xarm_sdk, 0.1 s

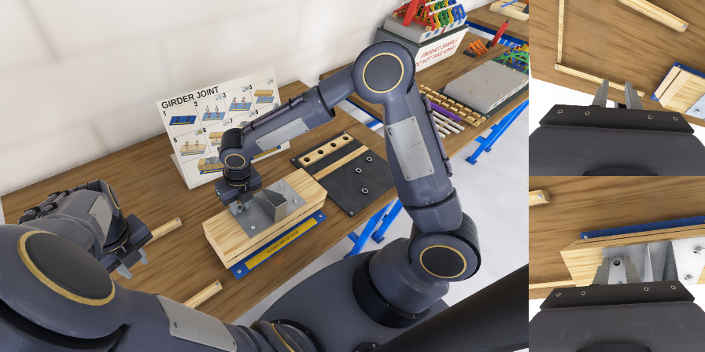R 433 44 113, 0 -1 -100, 5 -100 1, 26. L 376 326 171, 0 0 -100, 35 -94 0, 29. Base. Camera 33 234 760, 54 -36 -76, -52 -85 3
right.set_servo_cartesian([433.0, 43.8, 113.0, 179.7, 0.0, 2.7])
right.set_gripper_position(201)
left.set_servo_cartesian([376.3, 326.3, 171.2, 179.9, 0.1, 20.2])
left.set_gripper_position(224)
base.move(0.0, 0.0, 0.0)

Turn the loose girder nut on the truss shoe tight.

right.set_servo_cartesian([433.3, 43.7, 112.6, 179.9, -0.1, 2.7])
left.set_servo_cartesian([376.3, 326.3, 171.2, 179.9, 0.0, 20.2])
